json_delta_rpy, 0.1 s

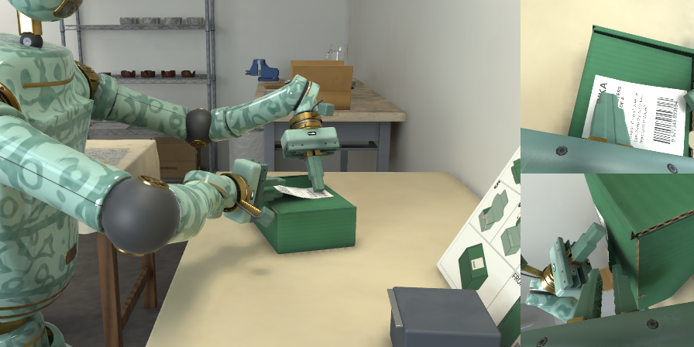R 552 71 106, 61 77 -16, -21 -3 -98, 14. L 638 117 97, 15 -56 -81, -97 -25 -1, 0. Base. Camera 526 -1035 418, -1 97 -25, 100 1 0

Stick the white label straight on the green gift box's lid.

{"right": {"position": {"x": -6.7, "y": -8.6, "z": 1.9}}}
